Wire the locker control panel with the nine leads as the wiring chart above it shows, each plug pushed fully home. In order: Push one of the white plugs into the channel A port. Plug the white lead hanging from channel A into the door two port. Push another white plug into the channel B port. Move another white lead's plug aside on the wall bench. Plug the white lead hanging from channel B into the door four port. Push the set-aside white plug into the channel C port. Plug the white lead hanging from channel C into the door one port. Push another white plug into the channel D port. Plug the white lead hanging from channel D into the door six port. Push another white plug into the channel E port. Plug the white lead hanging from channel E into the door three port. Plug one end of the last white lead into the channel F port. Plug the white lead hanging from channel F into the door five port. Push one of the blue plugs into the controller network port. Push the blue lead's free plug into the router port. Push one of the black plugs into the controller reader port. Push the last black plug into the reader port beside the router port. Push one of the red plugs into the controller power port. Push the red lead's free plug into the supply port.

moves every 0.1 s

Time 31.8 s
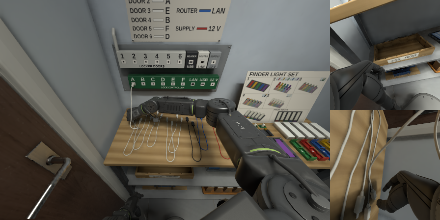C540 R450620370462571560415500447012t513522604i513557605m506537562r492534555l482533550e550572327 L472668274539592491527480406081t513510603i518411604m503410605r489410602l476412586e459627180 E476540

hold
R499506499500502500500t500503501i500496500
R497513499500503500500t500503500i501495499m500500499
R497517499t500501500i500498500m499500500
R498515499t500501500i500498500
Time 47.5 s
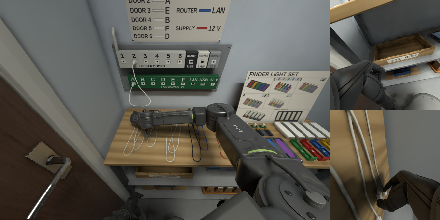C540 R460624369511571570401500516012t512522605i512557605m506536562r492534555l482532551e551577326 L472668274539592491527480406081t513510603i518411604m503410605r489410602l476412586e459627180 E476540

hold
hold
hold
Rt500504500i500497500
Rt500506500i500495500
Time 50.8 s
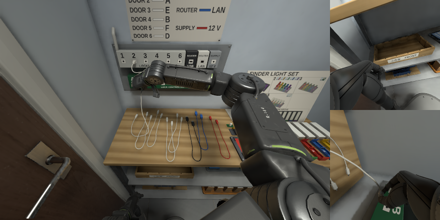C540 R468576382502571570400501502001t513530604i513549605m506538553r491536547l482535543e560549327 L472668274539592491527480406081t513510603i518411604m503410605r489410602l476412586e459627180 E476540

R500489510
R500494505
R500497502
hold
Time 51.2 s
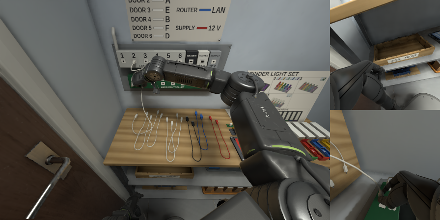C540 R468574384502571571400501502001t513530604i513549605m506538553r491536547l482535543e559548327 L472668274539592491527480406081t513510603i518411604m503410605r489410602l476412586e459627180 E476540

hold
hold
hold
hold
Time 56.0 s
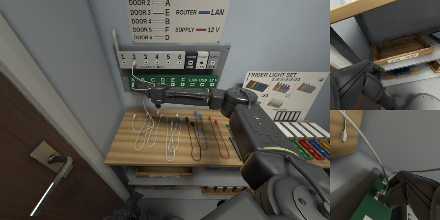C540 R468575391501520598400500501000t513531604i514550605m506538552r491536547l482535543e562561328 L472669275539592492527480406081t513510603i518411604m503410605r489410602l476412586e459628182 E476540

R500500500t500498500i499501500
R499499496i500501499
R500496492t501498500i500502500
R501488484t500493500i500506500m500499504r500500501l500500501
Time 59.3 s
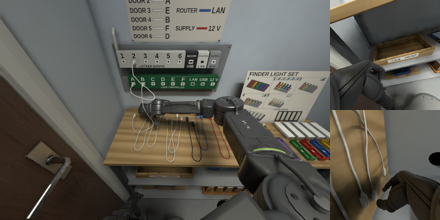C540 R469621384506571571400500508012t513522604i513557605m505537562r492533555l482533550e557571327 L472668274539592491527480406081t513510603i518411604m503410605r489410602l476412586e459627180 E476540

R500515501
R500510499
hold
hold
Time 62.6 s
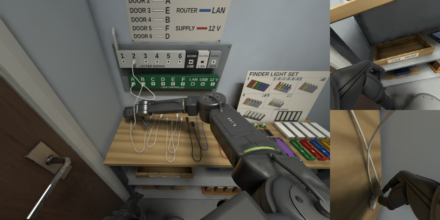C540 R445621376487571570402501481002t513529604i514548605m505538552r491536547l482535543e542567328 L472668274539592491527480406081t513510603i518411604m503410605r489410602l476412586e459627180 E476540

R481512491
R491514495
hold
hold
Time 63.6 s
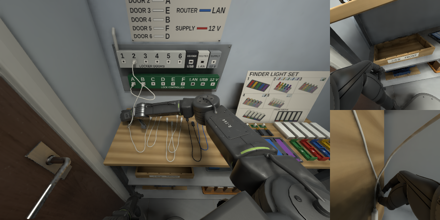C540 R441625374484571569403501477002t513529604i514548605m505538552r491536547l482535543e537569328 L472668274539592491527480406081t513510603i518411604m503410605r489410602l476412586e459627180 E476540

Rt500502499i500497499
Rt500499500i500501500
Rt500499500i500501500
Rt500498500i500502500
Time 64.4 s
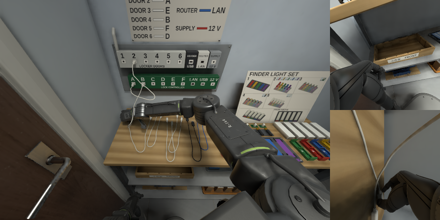C540 R441625374484571569403501477011t513523604i513555605m506537554r491535549l481534544e537569328 L472668274539592491527480406081t513510603i518411604m503410605r489410602l476412586e459627180 E476540

Rm500499506r500499506
Rm500500505l501499505
Rm500500502
Rm500500502r500500502l500500503
Rm500500502
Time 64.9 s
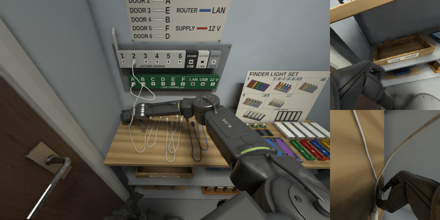C540 R441625374484571569403501477012t513522604i513556605m506536560r491534555l482533549e537569328 L472668274539592491527480406081t513510603i518411604m503410605r489410602l476412586e459627180 E476540

R500497499
R501487498m500500502
R503477498500501500500e506484502
R506477499500506500500e507490502
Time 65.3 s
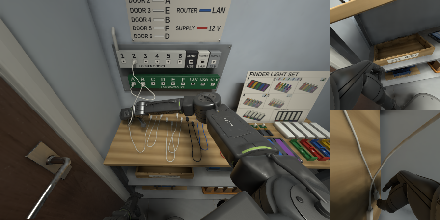C540 R442621374484571569403501477012t513522604i513556605m506536562r491534555l482533550e538567328 L472668274539592491527480406081t513510603i518411604m503410605r489410602l476412586e459627180 E476540

R509485502500513500500e504500501
R511494505500519500500
R512499508500522500500
R513501508500521501500
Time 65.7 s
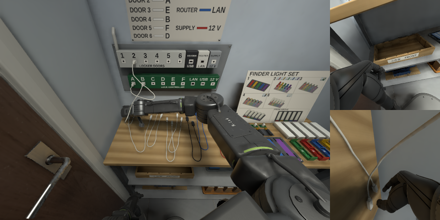C540 R446618376498571570400501497012t513522604i513556605m506536562r491534555l482533550e539567328 L472668274539592491527480406081t513510603i518411604m503410605r489410602l476412586e459627180 E476540

R512502508501519501500
R509501505501514500500
R505500503501509500500
R503500501
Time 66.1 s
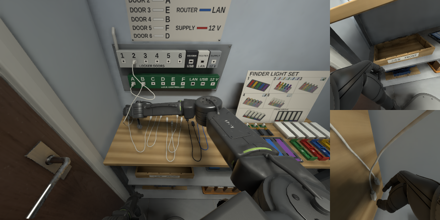C540 R449619378508571570401500512012t513522604i513556605m506536562r491534555l482533550e539570328 L472668274539592491527480406081t513510603i518411604m503410605r489410602l476412586e459627180 E476540

hold
R501500499500501500500
hold
R500499499
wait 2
R500506501
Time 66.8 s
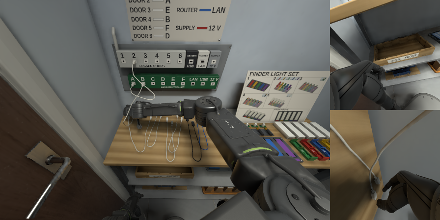C540 R449619378509571570401500513012t513522604i513556605m506536562r491534555l482533550e539571328 L472668274539592491527480406081t513510603i518411604m503410605r489410602l476412586e459627180 E476540

R499513502
R499517503
R500515502
R500510500
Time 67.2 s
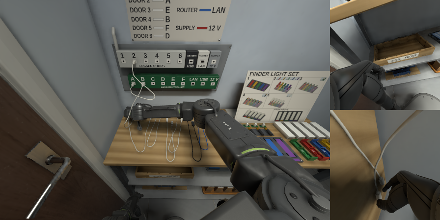C540 R449623379509571570401500513012t513522604i513556605m506536562r491534555l482533550e538573327 L472668274539592491527480406081t513510603i518411604m503410605r489410602l476412586e459627180 E476540

hold
hold
hold
hold
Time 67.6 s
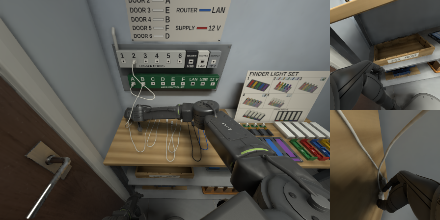C540 R449625379509571570401500513012t513522604i512556605m506536562r491534555l482533550e537574327 L472668274539592491527480406081t513510603i518411604m503410605r489410602l476412586e459627180 E476540

Rt500504500i501495500
hold
Ri501495500
Rt500503500i500495500
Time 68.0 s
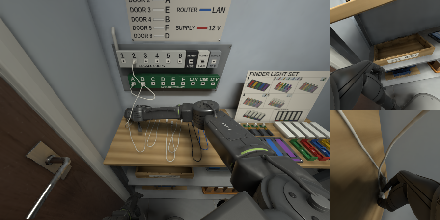C540 R449625379509571570401500513006t513525604i513552605m506536562r491534555l482533550e537574327 L472668274539592491527480406081t513510603i518411604m503410605r489410602l476412586e459627180 E476540

Rt500503500i500495500
Ri500495500
Rt499500500i500498499
Rt500505499i501494498m500500499r500500499l500500499
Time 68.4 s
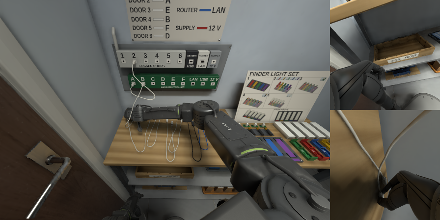C540 R449625379509571570401500513004t513526604i513548606m506536562r491534555l482533550e537574327 L472668274539592491527480406081t513510603i518411604m503410605r489410602l476412586e459627180 E476540

Rt501509497i502490496m500500497r500500497l500500498
Rt502511497l501500498
Ri502490497m500500497l501501498
Rt501510497m500500497r500500498l501501498
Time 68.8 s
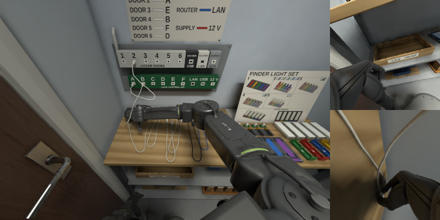C540 R449625379509571570401500513002t513527604i514547605m506536559r491534553l482533548e537574327 L472668274539592491527480406081t513510603i518411604m503410605r489410602l476412586e459627180 E476540

Rr500500498
Ri501490496m500500497r500500498l500500498
hold
Rm500500497r500500498l500500498
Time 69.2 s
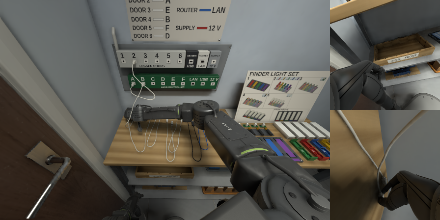C540 R449625379509571570401500513002t513527604i514547605m506537556r492534551l482534546e537574327 L472668274539592491527480406081t513510603i518411604m503410605r489410602l476412586e459627180 E476540

R501497499
R503485497
R508473495t502510497m500501499r500501498l500501499
R525470495500498500500
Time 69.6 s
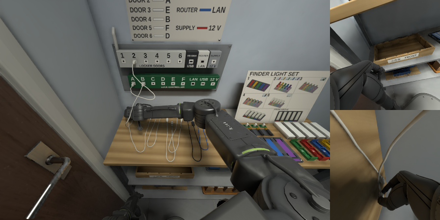C540 R450622379509571570401500513002t513527604i514547605m506537554r492534549l482534544e539573327 L473668274539592491527480406081t513510603i518411604m503410605r489410602l476412586e459627180 E476540

R544475496500496500500e548480503
R560481498500495500500
R567486499500495500500
R569487499500495500500
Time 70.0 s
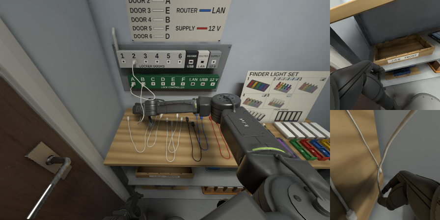C540 R465615378506570571400499508003t513527604i514547605m506538553r492535548l482535544e556567327 L472668274539592491527480406081t513510603i518411604m503410605r489410602l476412586e459627180 E476540

R567485499499495499500
R558472499499496499500
R545458499499497499500
R528444499500498500500
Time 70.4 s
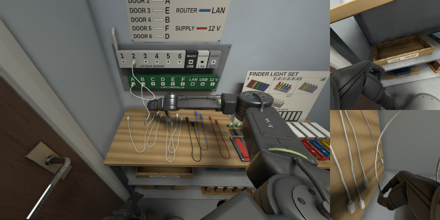C540 R484607378503571571400500504003t513527604i514547605m506538553r492535548l482535544e575561322 L472668274539592491527480406081t513510603i518411604m503410605r489410602l476412586e459627180 E476540

R514436499e517466492
R505432499
R501430499
R500430499
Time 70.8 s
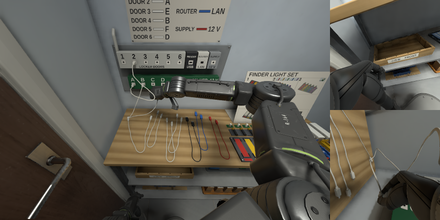C540 R488587378502570571400500503003t513527604i514547605m506538553r492535548l482535544e579552320 L472669274539592491527480406081t513510603i518411604m503410605r489410602l476412586e459627180 E476540

R500429499
R499429498
R499430499e491471498
R499432500
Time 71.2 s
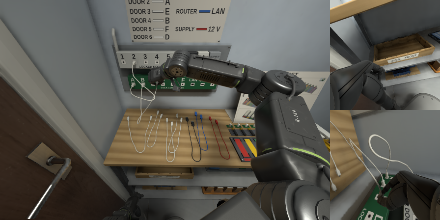C540 R488565378502571571400500502003t513527604i514547605m506538553r492535548l482535544e578543320 L472669274539592491527480406081t513510603i518411604m503410605r489410602l476412586e459627180 E476540

R499436504
R499450509
R500466514
R500481513
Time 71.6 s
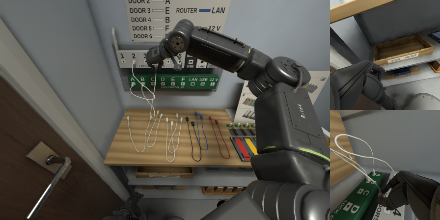C540 R488547381502571571400500502003t513527604i514547605m506538553r492535548l482535544e574536320 L472668274539592491527480406081t513510603i518411604m503410605r489410602l476412586e459627180 E476540

R500491509
R500496504
hold
hold
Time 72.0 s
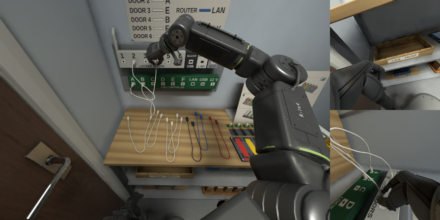C540 R488544383502571571400500503003t513527604i514547605m506538553r492535548l482535544e572535320 L472668274539592491527480406081t513510603i518411604m503410605r489410602l476412586e459627180 E476540

hold
R499499499
hold
hold
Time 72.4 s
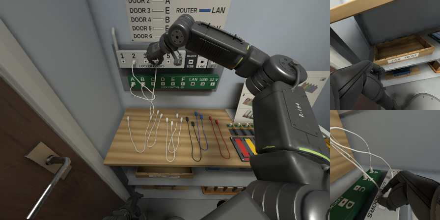C540 R488544383502571571400500503003t513527604i514547605m506538553r492535548l482535544e572535320 L472668274539592491527480406081t513510603i518411604m503410605r489410602l476412586e459627180 E476540

hold
hold
hold
hold
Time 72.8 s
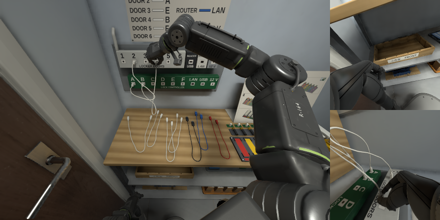C540 R488544383502571571400500503003t513527604i514547605m506538553r492535548l482535544e572535320 L472668274539592491527480406081t513510603i518411604m503410605r489410602l476412586e459627180 E476540

hold
R500499501
R500498504
R500498506
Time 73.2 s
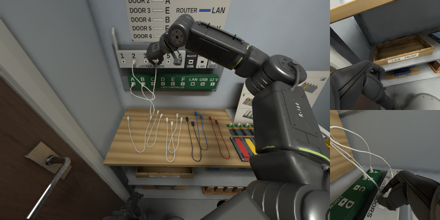C540 R488544384502571571400500503003t513527604i514547605m506538553r492535548l482535544e572535320 L472668274539592491527480406081t513510603i518411604m503410605r489410602l476412586e459627180 E476540

R500499507501500500500
R499500504508500500500
R500501502516500499500
R500502501522500499500
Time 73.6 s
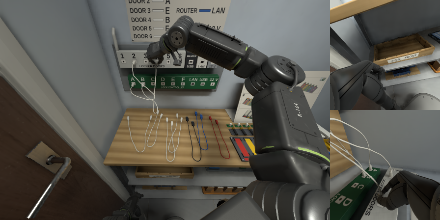C540 R488544386502566575400500503002t514527604i514547605m506538553r492535548l482535544e572536321 L472668274539592491527480406081t513510603i518411604m503410605r489410602l476412586e459627181 E476540

R501502501525500499500t499510497m500500499r500501499l500500499e516507495
R500503500526500500500
R501503500526500500500
R500504499526499500500
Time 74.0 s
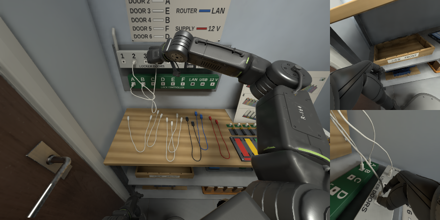C540 R488544387503543590400500503002t515527604i514547605m506538553r492536547l481535543e577539320 L472668274539592491527480406081t513510603i518411604m503410605r489410602l476412586e459627181 E476540

R500503500525499499500
R499502499519499500500
hold
R500500500
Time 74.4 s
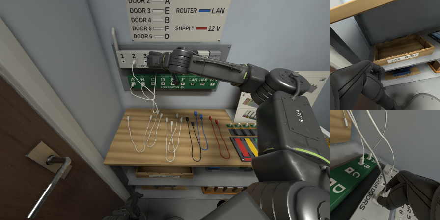C540 R488545387502522598400500502002t514527604i514547605m506538553r492536547l481535543e579543319 L472668274539592491527480406081t513510603i518411604m503410605r489410602l476412586e459627181 E476540

hold
hold
Rt498510497r500501500
Rt499518493i503483493m500500501r500500501l501500501
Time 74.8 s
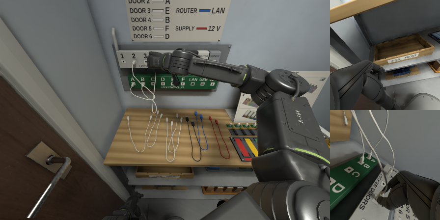C540 R488544387502521598400500502002t514527604i514547605m506538553r492536547l481535543e580544319 L472668274539592491527480406081t513510603i518411604m503410605r489410602l476412586e459627181 E476540

R501500501t501528487i505474486
R502501503t502530485i506471484
R502501505t502530485i506471483
R502502507m500500499r500501499l500500499
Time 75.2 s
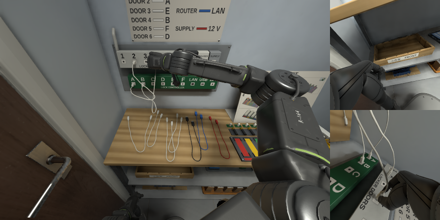C540 R488545387501520598400500502000t513529603i513547605m506538553r492536548l482535543e580544320 L472668274539592492527480406081t513510603i518411604m503410605r489410602l476412586e459627181 E476540

R503503510i506470482
R503504512
R503504514
R503504516
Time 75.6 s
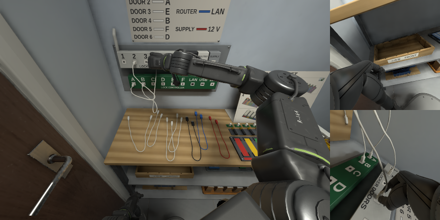C540 R489545389501520598400500501000t512530603i514547605m506538553r492536547l482535543e580544321 L472668275539592492527480406081t513510603i518411604m503410605r489410602l476412586e459628182 E476540

R503504515
R503504514t504528486
R502504514
R502504514
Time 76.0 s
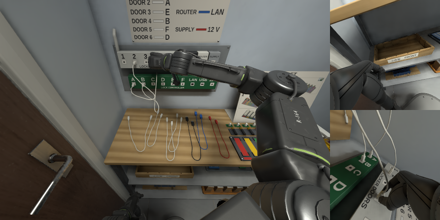C540 R489545391501520598400499501000t512530603i514547605m506538552r492536547l482535543e579545321 L472668275539592492527480406081t513510603i518411604m503410605r489410602l476412586e459628182 E476540

R502504514
hold
hold
hold
hold
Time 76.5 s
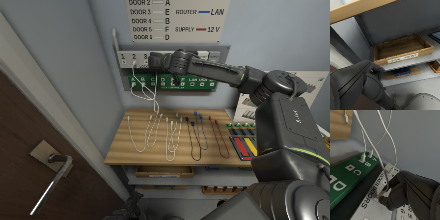C540 R488545391501520598400499501000t512529603i514547605m506538552r492536547l482535543e579545321 L472668275539592492527480406081t513510603i518411604m503410605r489410602l476412586e459628183 E476540

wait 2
R501503509t502515495i502484493
R501502506t501500500i500499500
R500501503t500499500i500501500
R500500500t500499500i500501500
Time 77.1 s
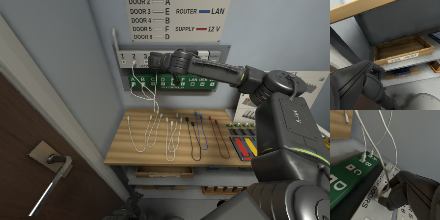C540 R489545390502520598400500502003t512528604i514549606m506538552r492536547l482535543e579544320 L472668274539592492527480406081t513510603i518411604m503410605r489410602l476412586e459627181 E476540

R499498495t500498500i500501500
R500495490t500498500i500502500
R501487483t501494500i500508499m500499504r500498502l500500502
R504480476499500499500i499507499m500499503r500499502l500499503
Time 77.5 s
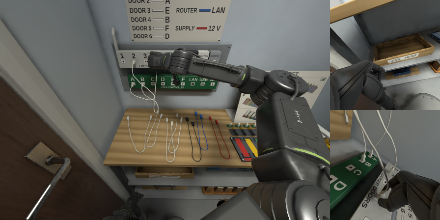C540 R489544388502521598400500502007t512525604i514552606m506537553r492536547l482535543e580544319 L472668274539592491527480406081t513510603i518411604m503410605r489410602l476412586e459627180 E476540

R514478471493500499500t501497501i499505500m499499507r500498506l500498505
R525482469486500500500l500499503
R535491469480500500500m500500505r500499503e528489479
R539502470477500500500m500501503r500500502l500500501e531494477
